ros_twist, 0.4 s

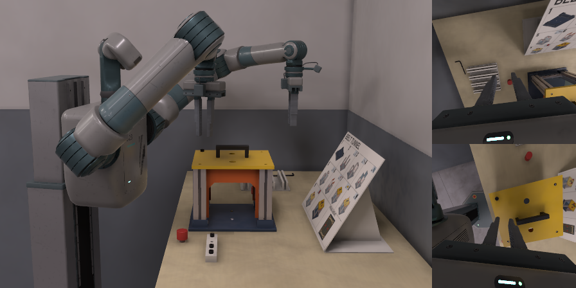R 308 145 281, 0 1 -100, 99 -17 -1, 26. L 565 450 277, 0 0 -100, 21 -98 0, 42. Base. Camera 720 -1487 580, -22 96 -20, 97 22 0

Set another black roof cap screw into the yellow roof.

right_twist: {linear: {x: 0.074, y: -0.204, z: -0.041}, angular: {x: 0.00, y: -0.02, z: 1.78}}
right_gripper: {position: 0.026}
left_twist: {linear: {x: 0.000, y: 0.000, z: 0.000}, angular: {x: 0.00, y: 0.00, z: 0.00}}
left_gripper: {position: 0.042}
cmd_vel: {linear: {x: 0.000, y: 0.000}, angular: {z: 0.000}}
